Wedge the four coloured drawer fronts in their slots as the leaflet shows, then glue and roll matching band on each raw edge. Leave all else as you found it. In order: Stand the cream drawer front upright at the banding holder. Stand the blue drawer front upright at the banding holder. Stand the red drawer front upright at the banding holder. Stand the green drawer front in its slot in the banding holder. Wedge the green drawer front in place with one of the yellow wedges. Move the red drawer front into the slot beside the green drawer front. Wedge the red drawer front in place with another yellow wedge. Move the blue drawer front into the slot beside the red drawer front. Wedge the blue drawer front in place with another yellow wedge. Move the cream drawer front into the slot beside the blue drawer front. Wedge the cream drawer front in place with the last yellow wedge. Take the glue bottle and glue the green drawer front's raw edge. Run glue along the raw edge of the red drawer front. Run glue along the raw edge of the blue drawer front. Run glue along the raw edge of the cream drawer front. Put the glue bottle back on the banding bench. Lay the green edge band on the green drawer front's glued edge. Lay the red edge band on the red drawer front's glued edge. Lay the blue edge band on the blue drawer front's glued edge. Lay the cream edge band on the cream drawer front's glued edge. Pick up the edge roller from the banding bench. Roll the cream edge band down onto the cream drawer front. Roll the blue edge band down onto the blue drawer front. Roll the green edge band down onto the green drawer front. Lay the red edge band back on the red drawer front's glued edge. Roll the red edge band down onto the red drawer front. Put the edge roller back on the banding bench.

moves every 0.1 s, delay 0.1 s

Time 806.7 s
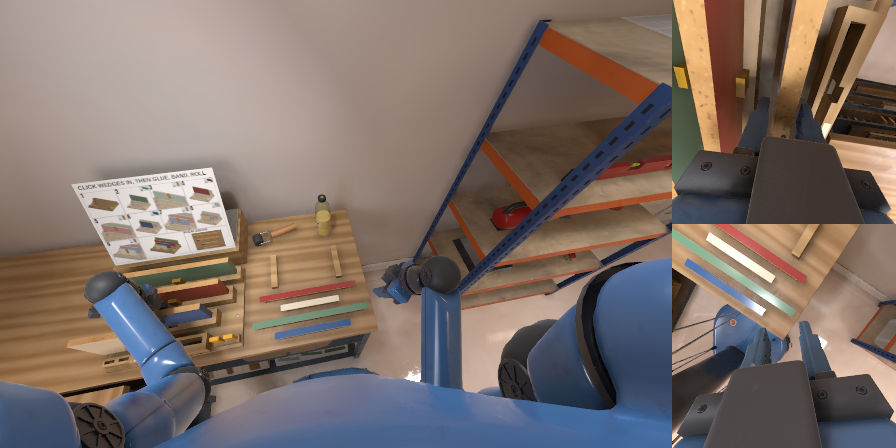C555 R538670316466590525560500580035e558652230 L370701305499600500518500402040e431651253

L501493500
L501483500
L503475498500497500492
L515479493500486500500
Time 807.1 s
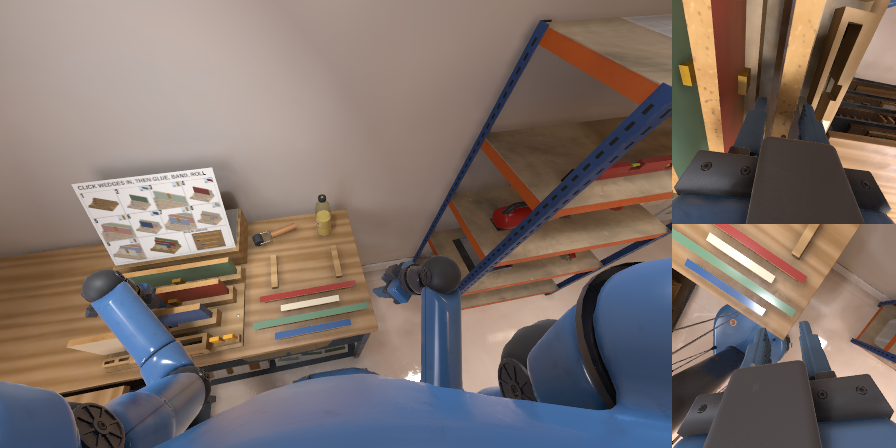C555 R538669316466590525560500580035e558653230 L370698305499600500518500402039e431651253

L528488487500474500500
L534495484500469499500
L535499484500468499500
L536501484500468499500
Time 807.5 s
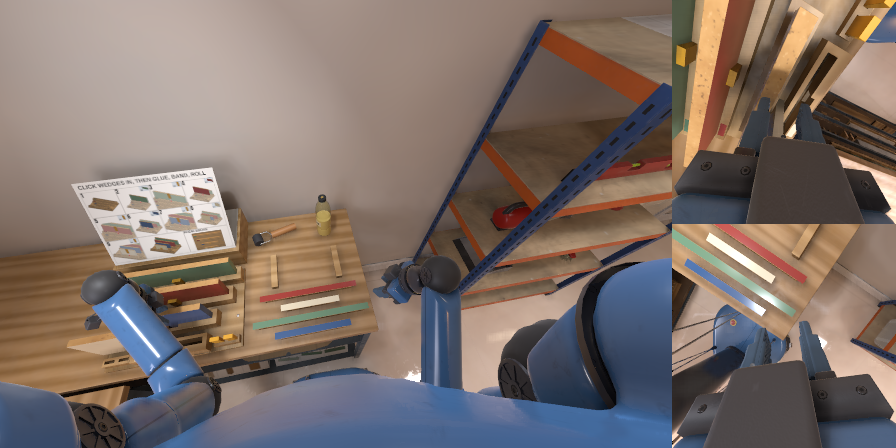C555 R538669316466591525560500580035e558652230 L381691301499600500550501413031e438653248

L535501484500468499500
L534501485500467499500
L534501485500467500500
L533505486500468500500
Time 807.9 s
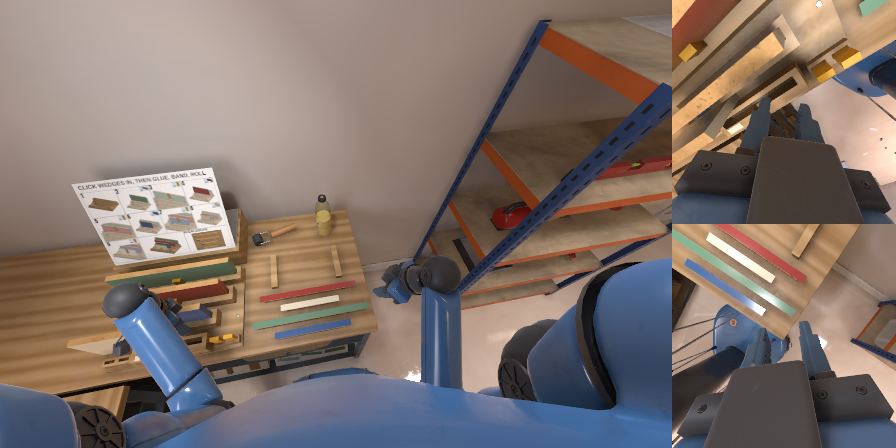C555 R538669316466590525560500580035e558653230 L398692293499600500588501453031e452655234

L530511487500468499500
L523523491500468499500
L516534495500470499500
L508534499500478499500
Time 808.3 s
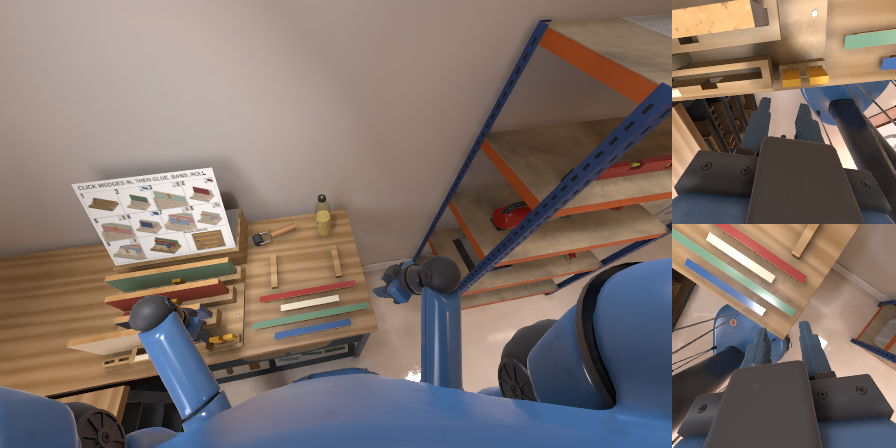C554 R538669317466590525560500580035e557653231 L410699288499600500600501500031e459654225

L503527501500486500500
L500515501500493500500
hold
hold
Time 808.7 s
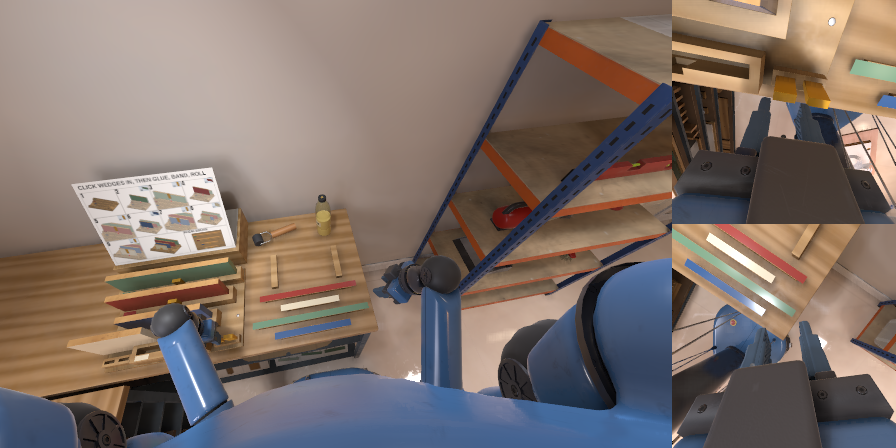C555 R538669316466590525560500580035e558652230 L412709288500600500598500519031e460654224

hold
hold
hold
L500505500
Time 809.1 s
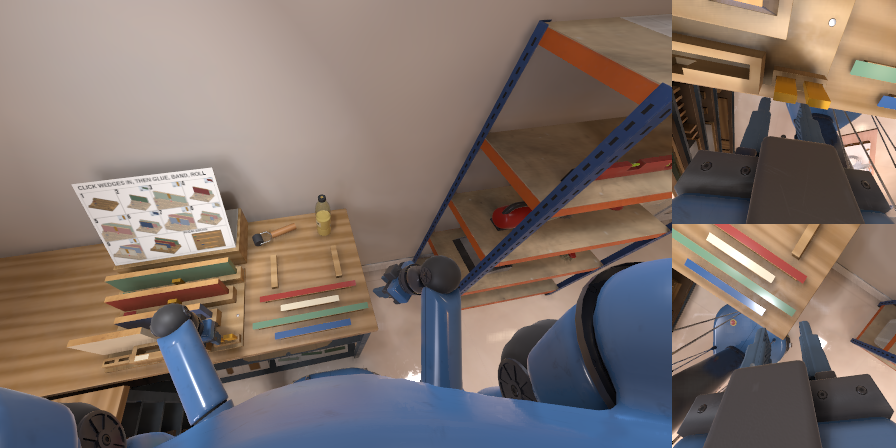C554 R538669317466590525560500580035e558653230 L411709288500600500598500519031e459654225

L500511500
L500513500
L500512500501500500468
L500508500
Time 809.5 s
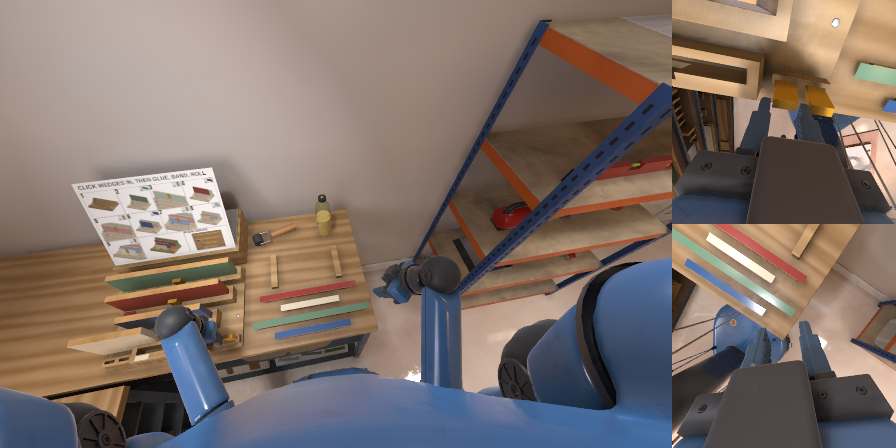C555 R538669316466590525560500580035e558653230 L411714288500600500598500519031e459654224

L500504500
L500502500
hold
hold
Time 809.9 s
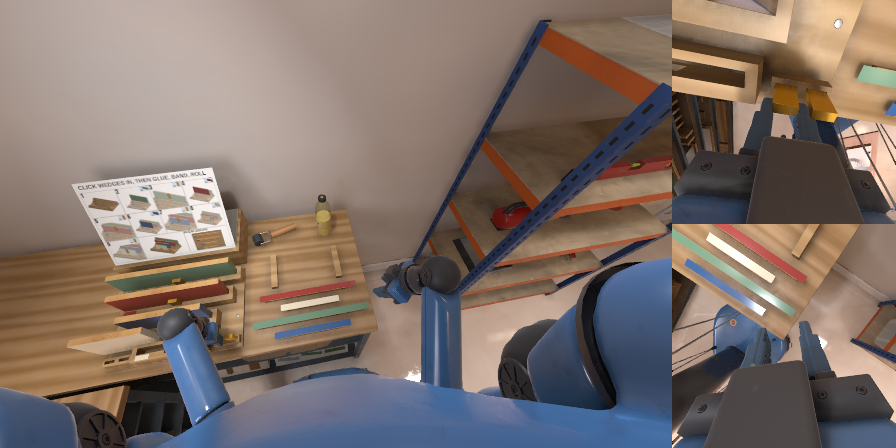C554 R538669317466590525560500580035e558653230 L411715288500600501598500519027e460654224

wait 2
L500488500
L499476500
L493470499
L484470498
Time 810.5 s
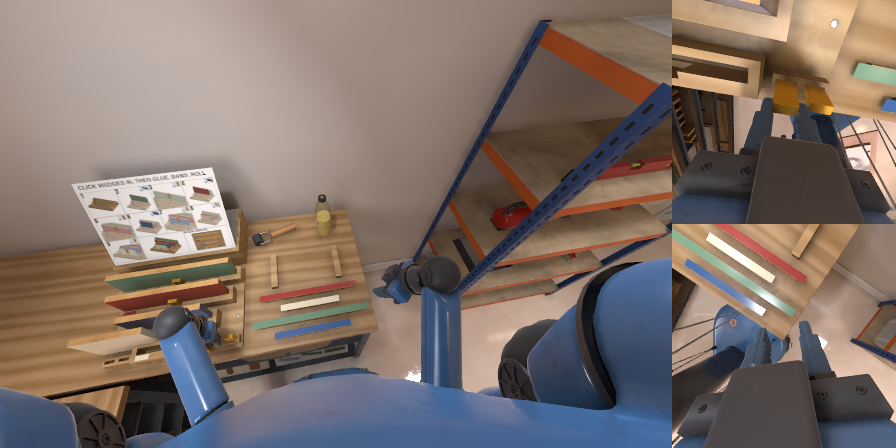C555 R538669316466590525560500580035e558653230 L411710288500600501598500519026e460654224

L471481500499500501500
L460494504500500503500
L455500510500500504500
L455500515500500505500
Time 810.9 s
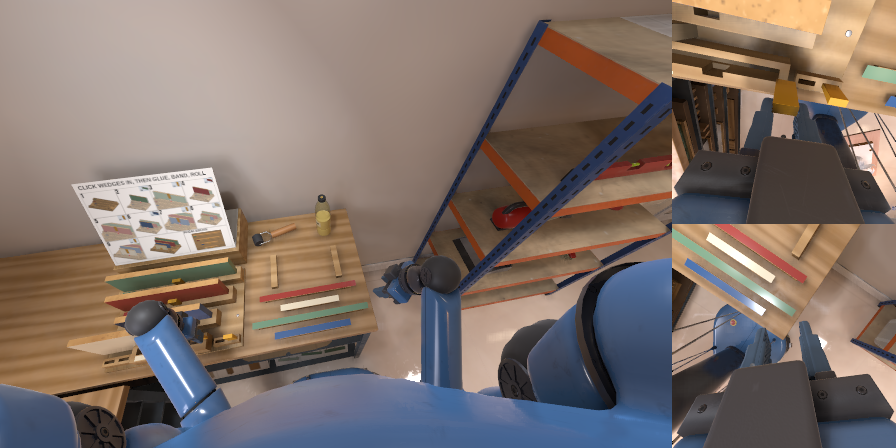C554 R538669317466590525560500580035e557653230 L397702289498600501598502519026e452655234

L456500517501500506500
L458500516501500506500
L466500512501500505500
L476499509501500504500
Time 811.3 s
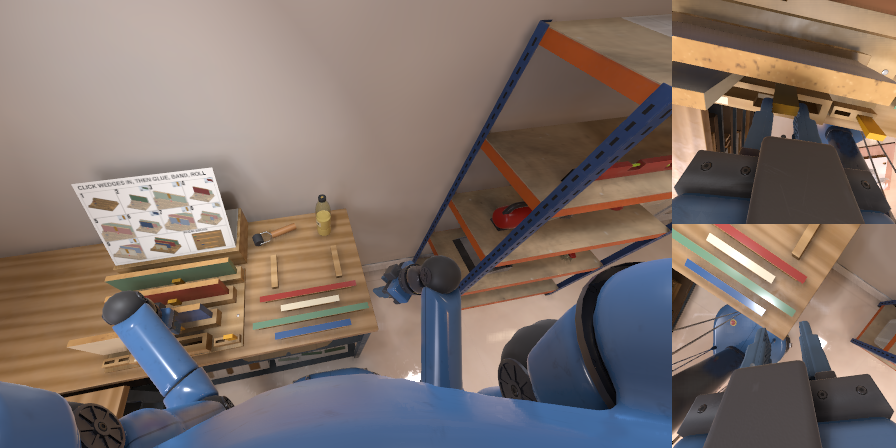C555 R538669316466590525560500580035e558653230 L378702296490599502598510518026e442654243

L488499505
hold
L500500500
hold
